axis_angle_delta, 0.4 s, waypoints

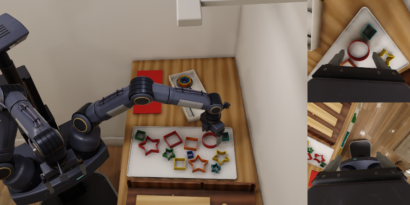R 377 7 311, 0 0 -100, 0 -100 0, 110. L 370 654 51, 0 0 -100, 100 5 0, 88. Base. Camera 1091 2 1358, -60 31 -74, 53 84 -8

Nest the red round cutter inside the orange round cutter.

right position: 0.0 0.0 0.0; rotation: 0.69 -0.73 0.04 0.1
left position: -0.1 -0.2 -2.4
base: 0.0 0.0 0.0
